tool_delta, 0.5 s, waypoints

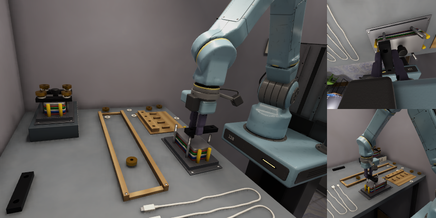R 115 211 448, 0 100 0, -42 0 91, 21. Camera 318, 4 34 94, 99 -11 0

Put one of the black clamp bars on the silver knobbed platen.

R500499505500500501491
